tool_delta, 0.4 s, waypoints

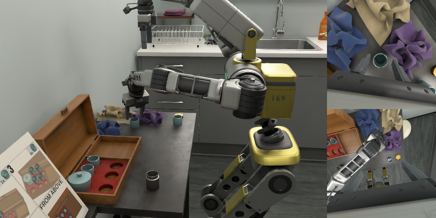R -76 272 1391, 0 100 0, 13 0 99, 110. L -151 610 1409, -14 95 28, 89 0 46, 61. Base. Camera 1452, -1 38 92, 100 3 0

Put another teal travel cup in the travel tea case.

L491500524500500500499 B500500500
